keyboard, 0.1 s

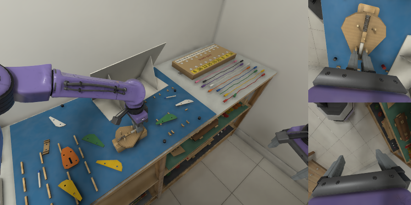R 419 476 203, 0 100 -1, -16 1 99, 94. L -69 545 375, 0 100 0, -59 0 81, 16. Base. Camera 622, 0 72 69, 100 0 0

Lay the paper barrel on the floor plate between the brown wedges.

L> r5 z8
